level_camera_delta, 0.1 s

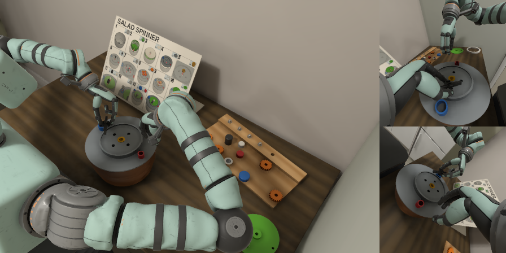R -88 690 587, 0 100 0, -67 0 74, 26, tips 12 20 105, 20 59 105, 5 59 105. L -230 699 657, 2 79 -62, -100 0 -4, 11, tips 13 -20 105, 13 -50 106, 6 -37 55. Base. Camera 878, 2 74 68, 100 -3 0

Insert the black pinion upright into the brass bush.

R500500500500500500501t500500500i501499500m500500501 L504497496512513500489t501492498i501507498m500500500 B500500500
